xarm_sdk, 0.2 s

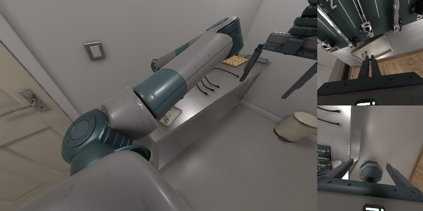R 628 112 294, 0 0 -100, 0 -100 0, 128. L 422 405 57, -14 -55 -82, 97 -24 0, 8. Camera 105 68 517, 43 59 -69, 81 -59 0
right.set_servo_cartesian([628.2, 111.6, 293.9, 179.9, 0.1, -0.1])
right.set_gripper_position(850)
left.set_servo_cartesian([421.6, 405.3, 56.5, -179.9, 34.8, 76.2])
left.set_gripper_position(55)

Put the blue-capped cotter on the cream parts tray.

right.set_servo_cartesian([628.3, 111.7, 293.7, 180.0, 0.1, -0.1])
left.set_servo_cartesian([420.6, 405.2, 41.0, -179.9, 34.8, 76.2])
left.set_gripper_position(2)
